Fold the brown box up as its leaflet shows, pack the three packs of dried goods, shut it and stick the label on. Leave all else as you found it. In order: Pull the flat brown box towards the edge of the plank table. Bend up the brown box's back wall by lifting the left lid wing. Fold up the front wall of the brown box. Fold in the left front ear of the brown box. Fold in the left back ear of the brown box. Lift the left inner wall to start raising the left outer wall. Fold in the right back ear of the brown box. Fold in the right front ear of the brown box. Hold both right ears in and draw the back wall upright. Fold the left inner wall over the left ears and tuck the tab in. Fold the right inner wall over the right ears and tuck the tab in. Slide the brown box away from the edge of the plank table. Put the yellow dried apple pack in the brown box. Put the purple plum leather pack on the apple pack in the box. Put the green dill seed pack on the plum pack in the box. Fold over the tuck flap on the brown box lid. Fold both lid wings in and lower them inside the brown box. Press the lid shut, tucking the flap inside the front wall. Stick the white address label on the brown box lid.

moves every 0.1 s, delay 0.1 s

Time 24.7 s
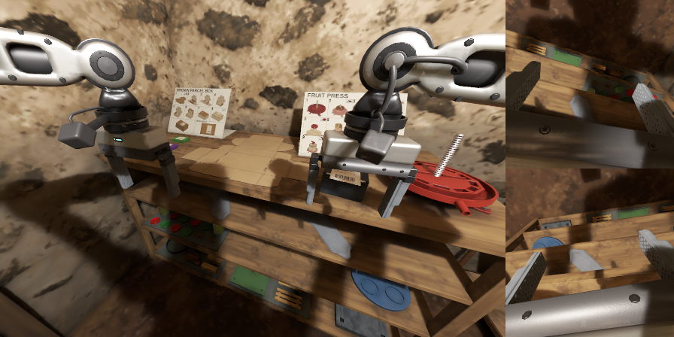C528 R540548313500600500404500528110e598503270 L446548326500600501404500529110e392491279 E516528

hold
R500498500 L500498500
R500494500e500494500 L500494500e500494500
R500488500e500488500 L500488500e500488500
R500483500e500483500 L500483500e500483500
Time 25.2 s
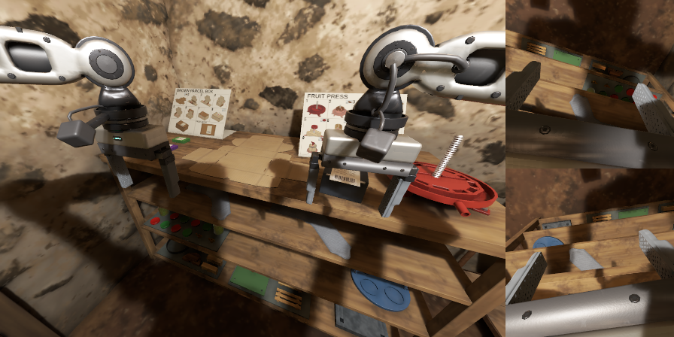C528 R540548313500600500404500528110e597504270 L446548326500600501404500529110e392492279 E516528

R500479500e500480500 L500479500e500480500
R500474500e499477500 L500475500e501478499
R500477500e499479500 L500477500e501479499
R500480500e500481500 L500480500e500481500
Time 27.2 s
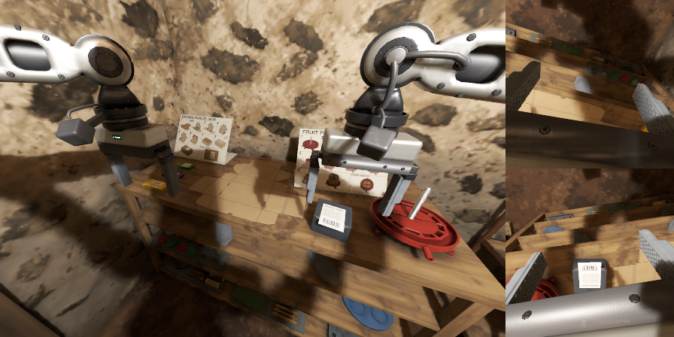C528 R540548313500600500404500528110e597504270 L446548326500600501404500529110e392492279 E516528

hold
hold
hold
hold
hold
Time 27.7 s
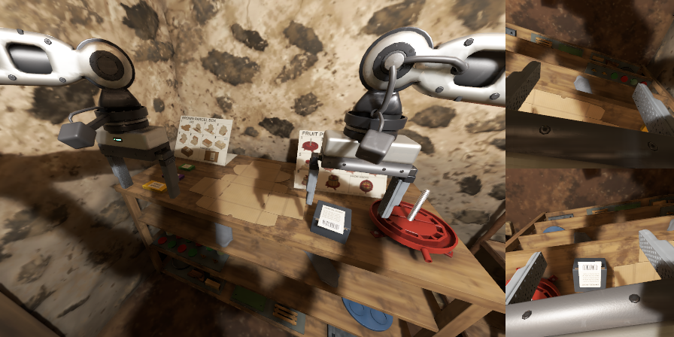C528 R540548313500600500404500528110e597503270 L446548326500600501404500529110e392491279 E516528

hold
L497499501501499500500
L494499501501498500500
L490500502502497499500
L486500503503496499500e490507491
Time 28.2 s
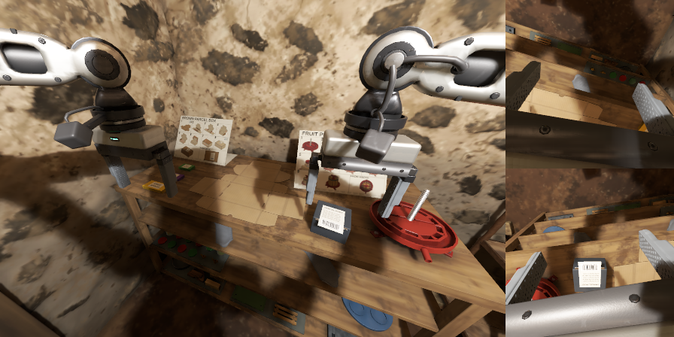C528 R540548313500600500404500528110e597503270 L445548327500600502404500527110e391492278 E516528

L484500503504495499500e489508489
L482501503504494499500e487512488
L481503503504493498500e486516488
L481505503504493498500e485519488
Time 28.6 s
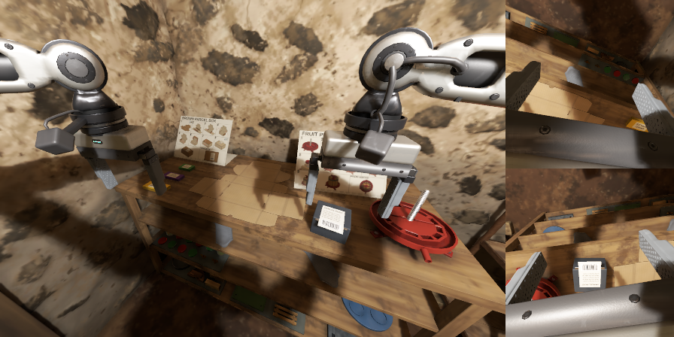C528 R540548313500600500404500528110e597503270 L437549328502600508402501519110e386497274 E516528

L482506503505493498500e485522489
L484508504505494497500e486525491
L487510505505495496500e487528493
L492511505505496496500e489531497
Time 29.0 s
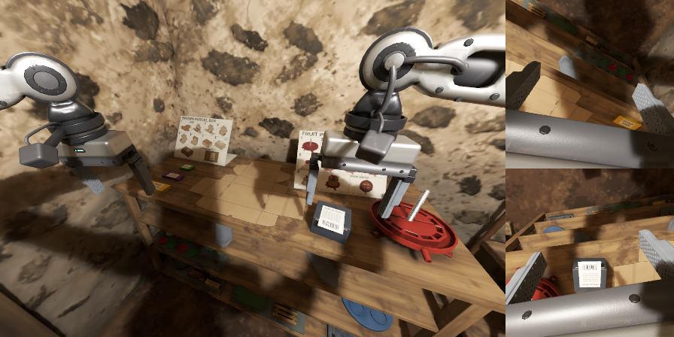C528 R540548313500600500404500528110e597503270 L430552330506599515401505509110e379507269 E516528

L497511506505497497500e492531502
L502512508505498497500e495530506
L507511509505499497500e497530509
L512509510505501497500e500529514
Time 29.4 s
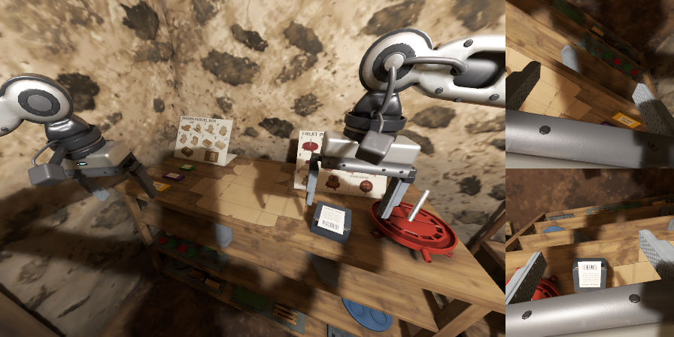C528 R540548313500600500404500528110e598503270 L429557333511597524401510506110e375521269 E516528

L517507511506502498500e503527517
L521505512507503499500e506525520
Re500499500 L524502512507504499500e508520522
L526498512508504500500e509514524
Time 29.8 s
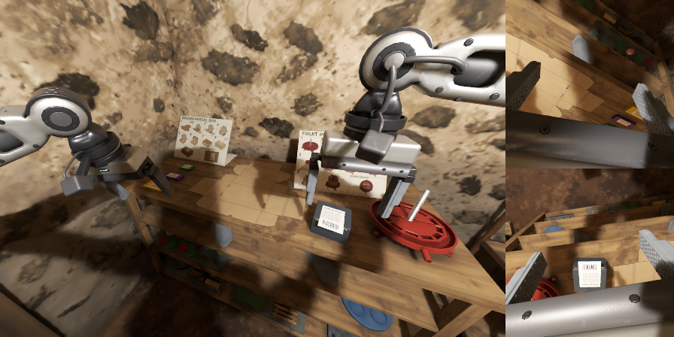C528 R540548313500600500404500528110e597503270 L437560338515594532401512510110e377533277 E516528

L527495512508505501500e512510525
L527493510508505501500e513506524
L526492509508505501500e512502521
L524490508508505502500e512499520
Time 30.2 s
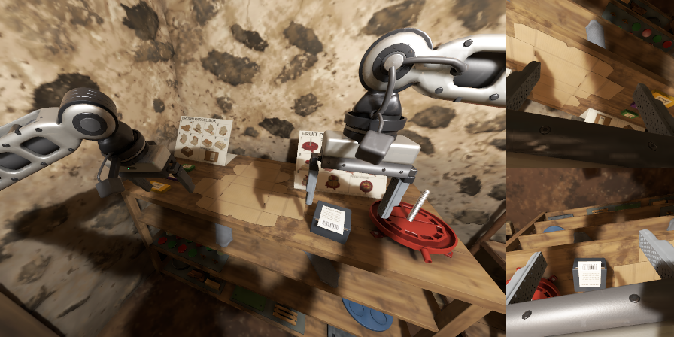C528 R540548313500600500404500528110e597503270 L449558343516589542402509519110e382538287 E516528

L522490506508505502500e511499517
L519491504507504502500e509498514
L516492504506503502500e508495512
L513492503505502502500
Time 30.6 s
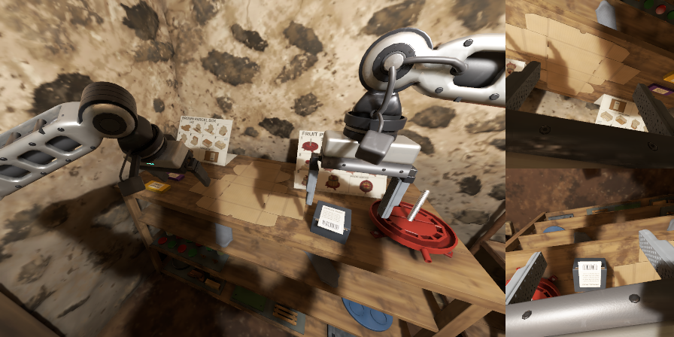C528 R540548313500600500404500528110e597503270 L459553345516585551403503526110e387537295 E516528

L509494502504502501500
L506496501
L503498500501501500500
hold
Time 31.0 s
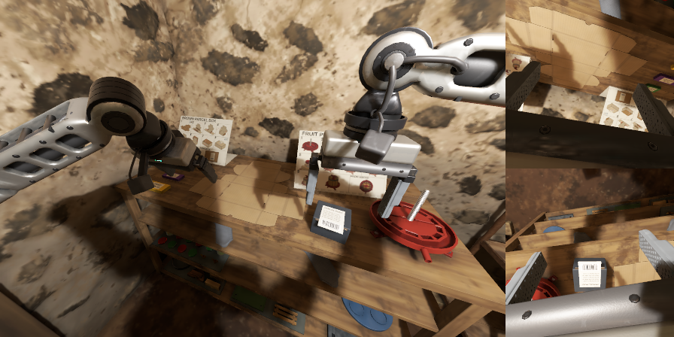C528 R540548313500600500404500528110e597503270 L462551346516582555404500528110e390536299 E516528

hold
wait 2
R497500499500501502500
R493501497499503505500
R488501496498505508500
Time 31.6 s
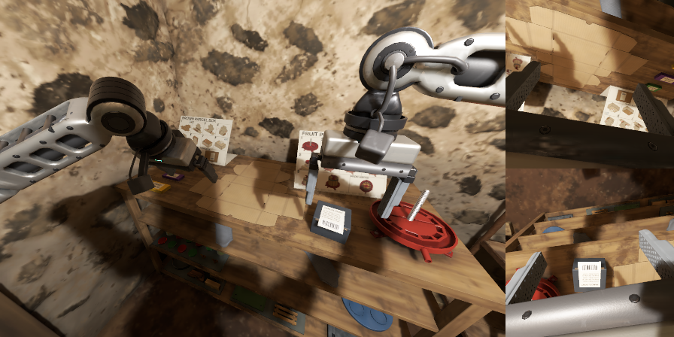C528 R540548313499600500404499529110e598503270 L462551346516582555404500529110e390536299 E516528

R483500494497507511500
R478499492495509515500e506505498
R474497491494511518500e507506497
R471493490492514520500e508507496
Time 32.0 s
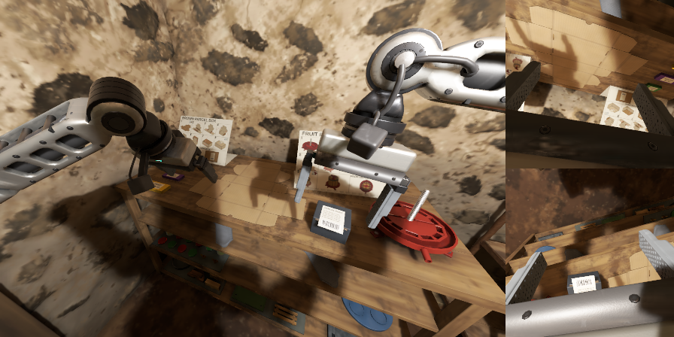C528 R532548310482598496409485539110e600506269 L462551346516582555404500529110e390536299 E516528

R468488489489517523500e509509496
R466482489485519525500e510511496
R466475489482521527500e511513495
R467467491478523529500e512513493
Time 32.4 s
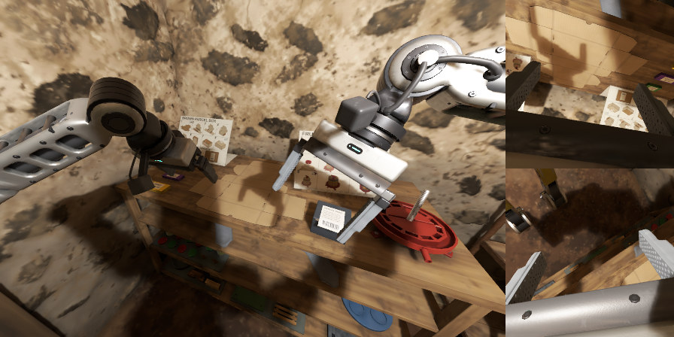C528 R518543305448585490431466564110e603510268 L462551346517582555404500529110e390536299 E516528

R471460495473524530500
R477453500469525531500
R485449505464526532500
R494446511459525533500
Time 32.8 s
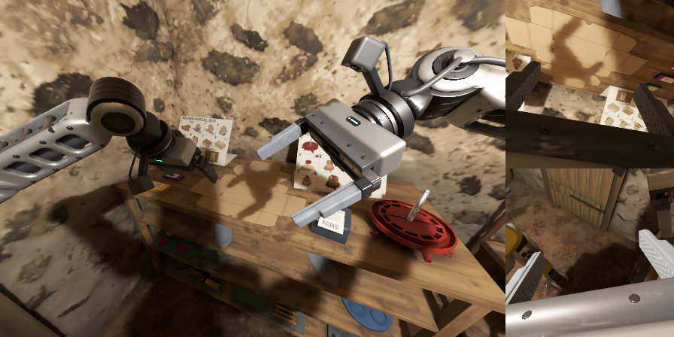C528 R506526303413548490476477594110e608516265 L462551346516582555404500529110e390536299 E516528

R504445519455524534500
R515449527452523535500
R526456534449521535500
R535465539447519536500
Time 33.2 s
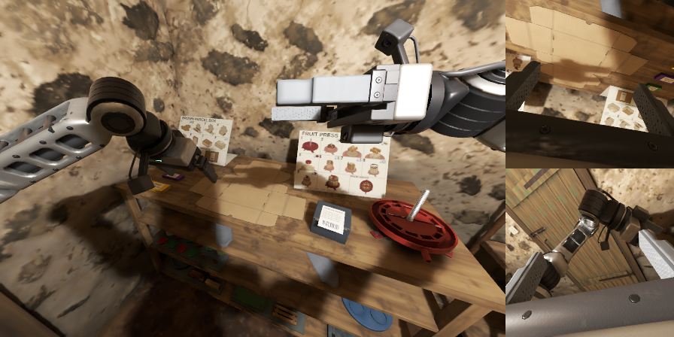C528 R507502311401497512509541591110e614523259 L462551346517582555404500529110e390536299 E516528

R543477541448518537500
R548490541451517536500
R550500539455517534500
R551509535459518531500
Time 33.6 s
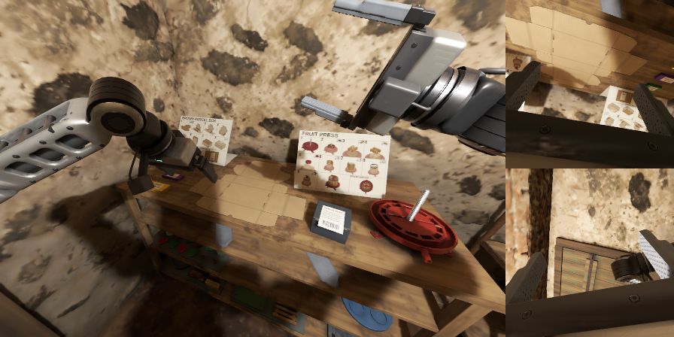C528 R525491329420471553487594533110e619529252 L462551346517582555404500529110e390536299 E516528

R551517529462519529500
R551524522464519528500
R549531515466519527500
R547536508468520525500
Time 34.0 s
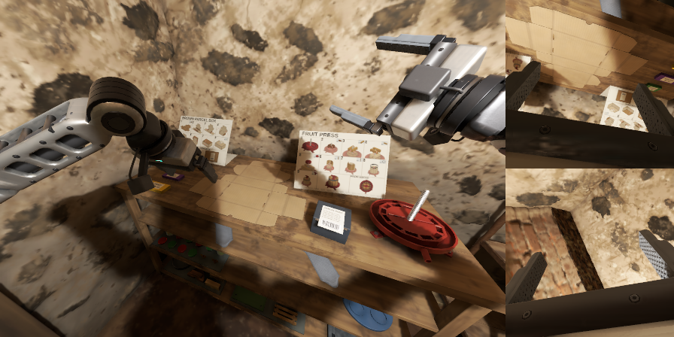C528 R548498341452483586446583486110e622532246 L462551346517582555404500529110e390536299 E516528

R544540500469520524500
R540542493470519522500e504504487
R537543487472519520500e503505489
R533542481473520518500e503503490
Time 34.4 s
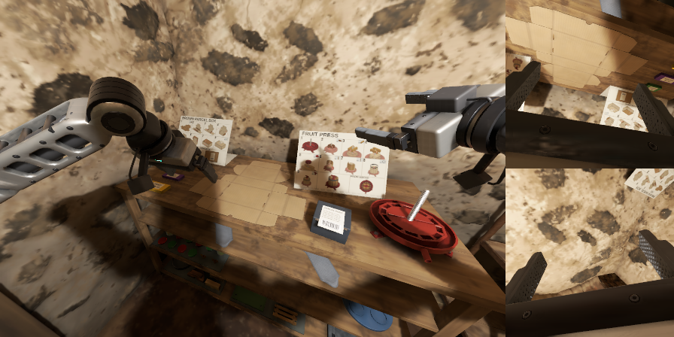C528 R567515342481515597414546476110e624534240 L462551346517582555404500529110e390536299 E516528

R529540477475519516500e502502491
R525537473477518514500e503502489
R522534471479518512500e502501491
R519529470481517510500e501501493
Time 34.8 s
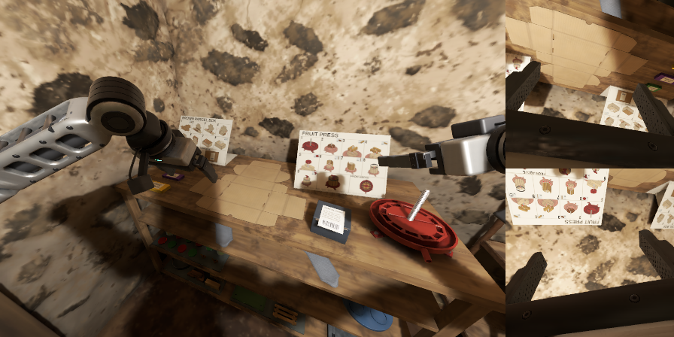C528 R580533331499549587401514491110e626535235 L462551346516582555404500529110e390536299 E516528

R516526471483515508500
R514521472485513506500
R512518474486512505500
R509514477488510504500
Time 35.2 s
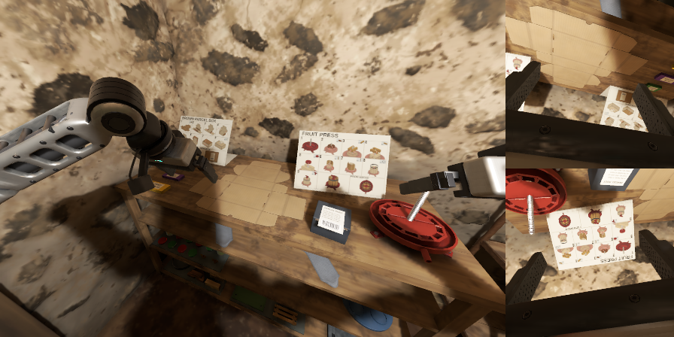C528 R588545318510570571401502513110e626535230 L462551346516582555404500529110e390536299 E516528

R507511481491508502500e500503498
R506508485493506501500
R504506489495505501500
R502503493497503501500
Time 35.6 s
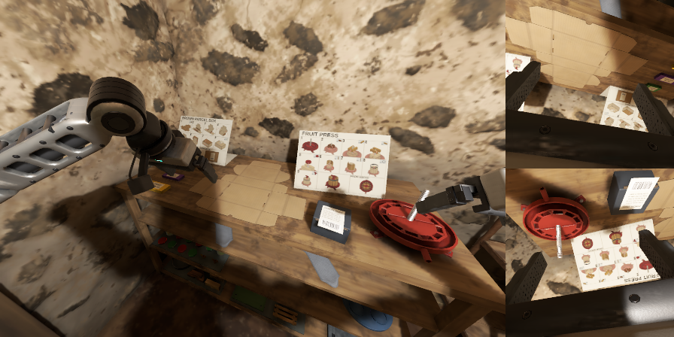C528 R591550309515580558403500526110e627536229 L462551346516582555404500529110e390536299 E516528

hold
R501500500
hold
hold
E499501
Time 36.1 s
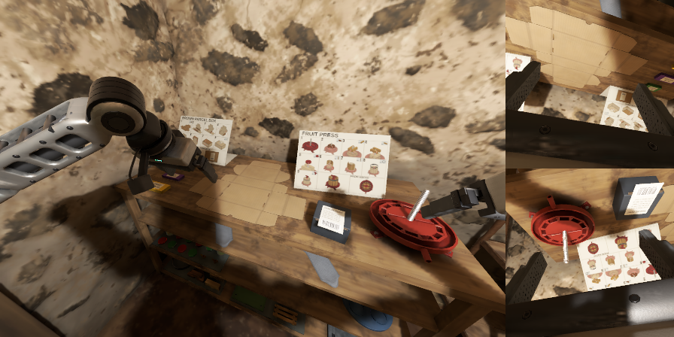C528 R592551308516582555404500528110e627536228 L462551346516582555404500529110e390536299 E516528

E487514
E464538
E442560
E437564
E454547
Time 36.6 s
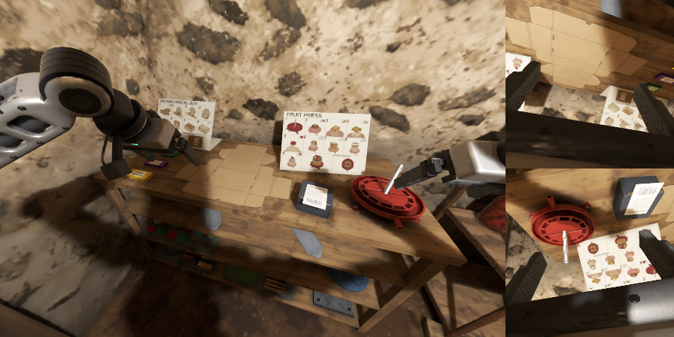C536 R582549320509582557401500516110e626533245 L449549342510582556401500517110e383534286 E509536

hold
hold
hold
hold
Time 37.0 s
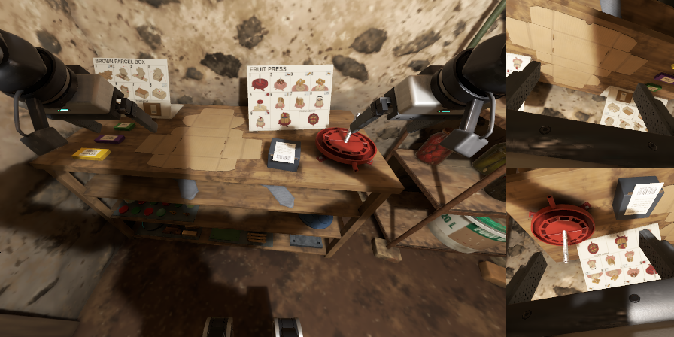C545 R567546334500582558400500501110e623531267 L432546335501582557400500501110e376531269 E500545

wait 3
B500500504
B500500512
B500500521
R499500500 L499500500 B500500530
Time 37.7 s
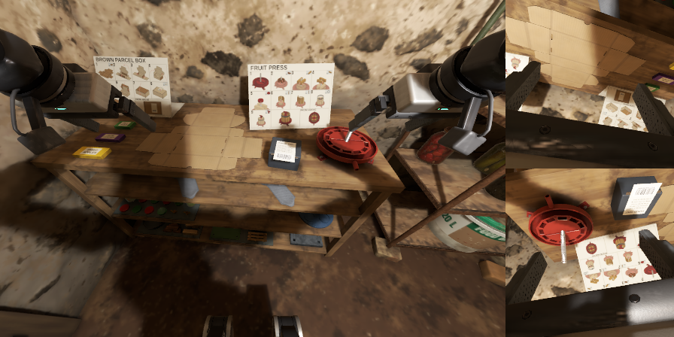C545 R567546334500582558400500500110e622531267 L432546335500582557400500501110e376531269 E500545

B500500539
L499500500 B500500547
B500500554
R499500501 B500500560
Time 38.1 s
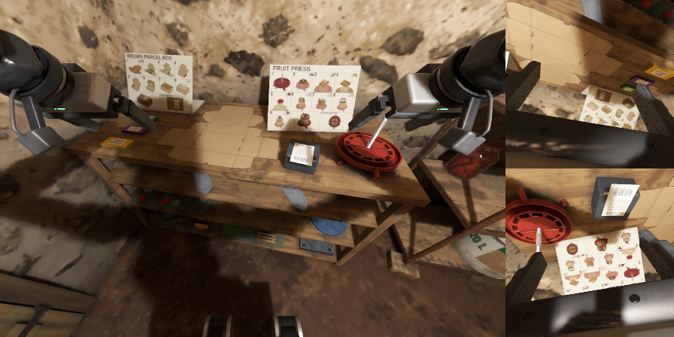C545 R567546334500582557400500500110e622531268 L432546335500582557400500501110e376531269 E500545

L499500499 B500500566
B500500570
B500500574
B500500577
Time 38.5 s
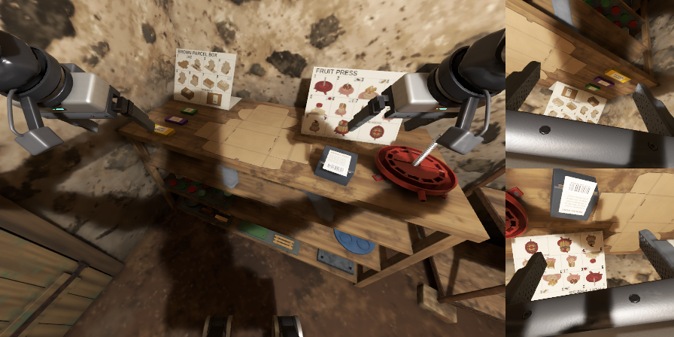C545 R567546334500582557400500500110e622531268 L431546334501582557400500501110e375531268 E500545

B500500579
B500500579
B500500579
B500500577
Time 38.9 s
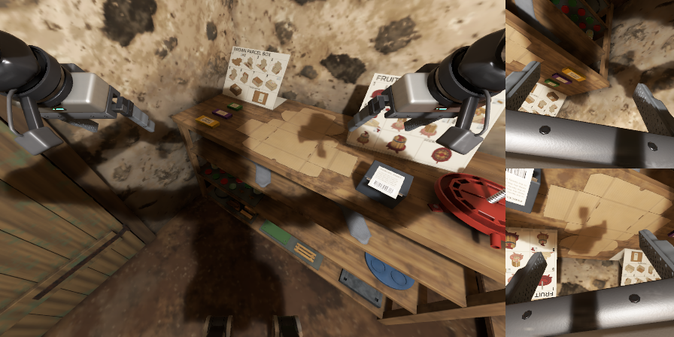C545 R567546334500582557400500500110e622531268 L431546334501582557400500501110e375531268 E500545

B500500575
B500500571
B500500566
B500500561
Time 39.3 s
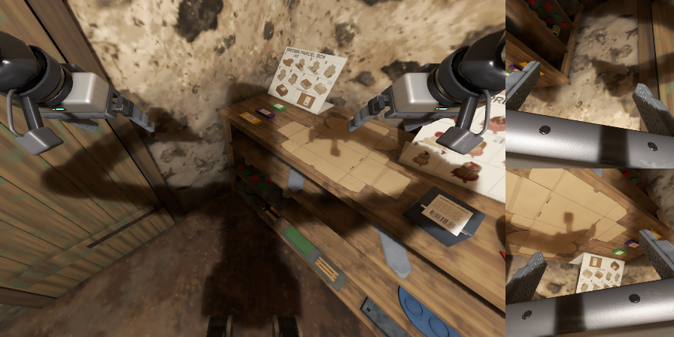C545 R567546334500582557400500500110e622531268 L431546334501582557400500501110e375531268 E500545

B500500555
B500500547
L501500500 B500500539
R501500499 B500500531
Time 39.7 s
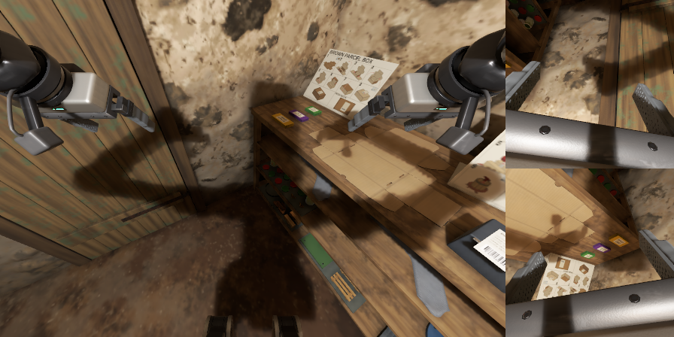C545 R567546334500582557400500500110e622531268 L431546334501582557400500501110e375531268 E500545

L501500501 B500500523
B500500514
R501500500 L501500501
hold
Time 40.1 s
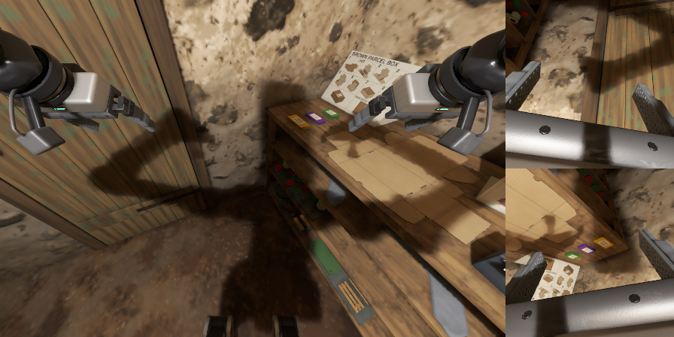C545 R567546334500582557400500500110e623531268 L432546335501582557400500501110e376531269 E500545

hold
hold
hold
B503500500
B510500500
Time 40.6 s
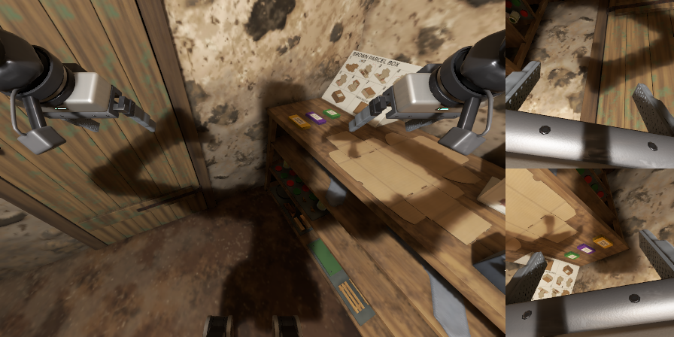C545 R567546334500582558400500500110e623531267 L432546335500582557400500501110e376531269 E500545

B520500500
B529500500
B538500499
B546500499
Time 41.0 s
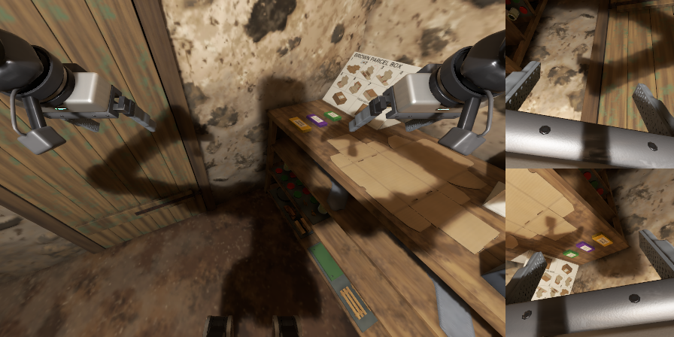C545 R567546334500582558400500500110e623531268 L432546335501582557400500501110e376531269 E500545

B553500500
B559500500
B563500499
B565500499
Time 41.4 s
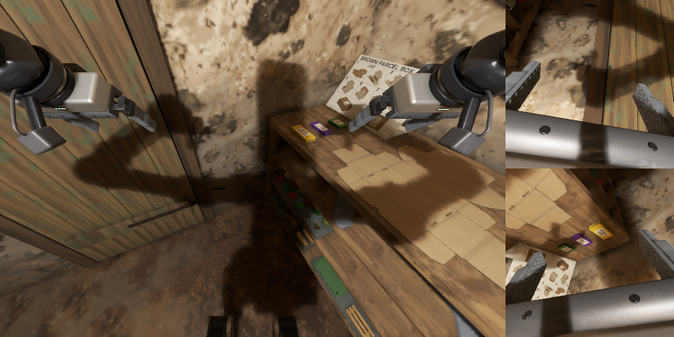C545 R567546334500582558400500500110e623531268 L432546335500582557400500501110e376531269 E500545

B566500499
B566500499
B565500499
B562500499
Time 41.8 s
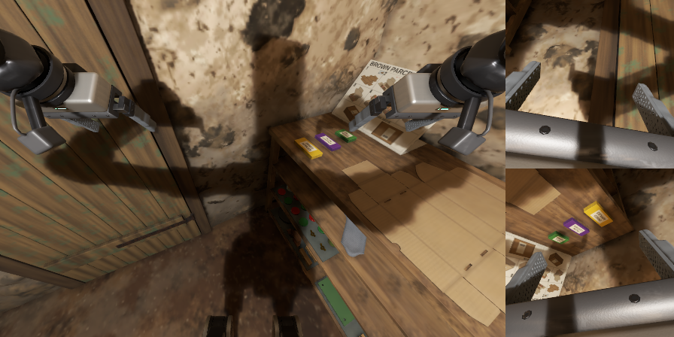C545 R567546334500582558400500500110e623531267 L432546335500582557400500501110e376531269 E500545

B558500500
B552500500
B545500499
B537500499
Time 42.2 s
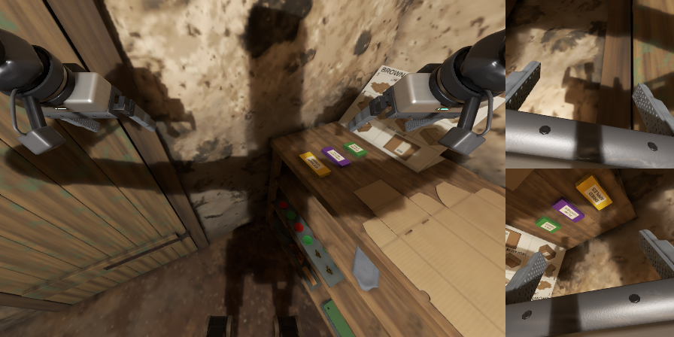C545 R567546334500582557400500500110e623531267 L432546335500582557400500501110e376531269 E500545

B528500500
B519500500
B509500500
B502500498
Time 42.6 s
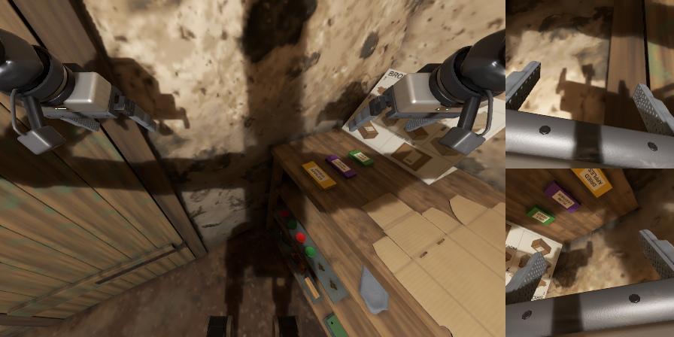C545 R567546334500582557400500500110e623531267 L432546335500582557400500501110e376531269 E500545

B500500491
B500500482
B500500474
R501500500 L501500500 B500500466
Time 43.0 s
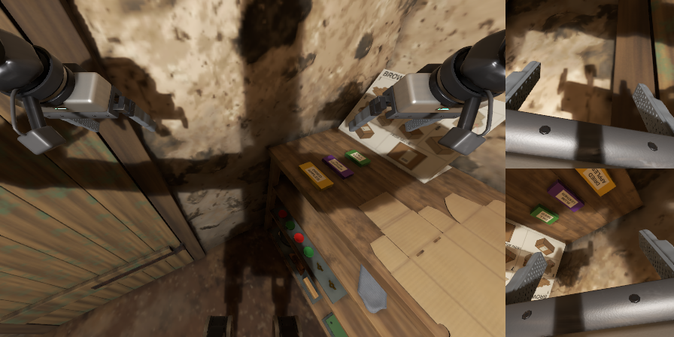C545 R567546334500582558400500500110e623531267 L432546335501582557400500501110e376531269 E500545

R501500499 L501500500 B500500457
B501500450
B501500444
B500500438
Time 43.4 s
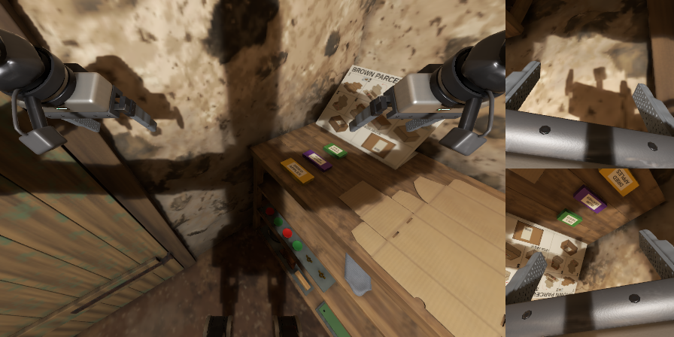C545 R567546334500582558400500500110e623531267 L432546335501582557400500501110e376531270 E500545

B500500432
R501500499 L501499500 B500500428
B500500425
B500500422
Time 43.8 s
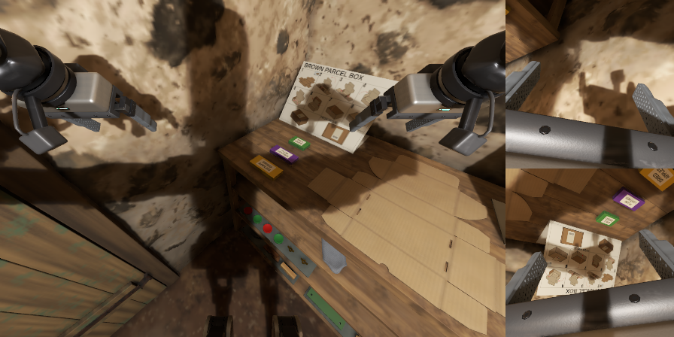C545 R567546334500582558400500500110e623531267 L432546335501582557400500501110e376531270 E500545

B500500421
B500500420
B500500420
B500500421
